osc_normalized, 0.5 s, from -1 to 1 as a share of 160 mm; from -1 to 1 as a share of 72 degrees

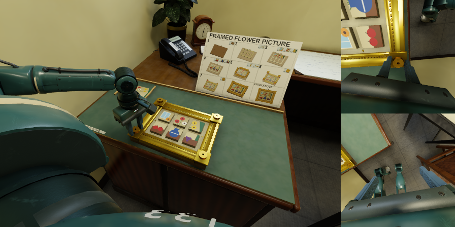R 373 -185 1047, 0 0 -100, 0 -100 0, 110. L 340 401 818, 0 0 -100, -100 7 0, 34. Base. Head 37 43. Camera 95 50 1276, 58 44 -68, 61 -80 0

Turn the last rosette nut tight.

[0.000, 0.000, 0.000, 0.000, 0.000, 0.000, -1.00, 0.001, 0.001, 0.000, 0.001, -0.001, 0.822, 0.39, 0.000, 0.000, 0.000, 0.000, 0.000]
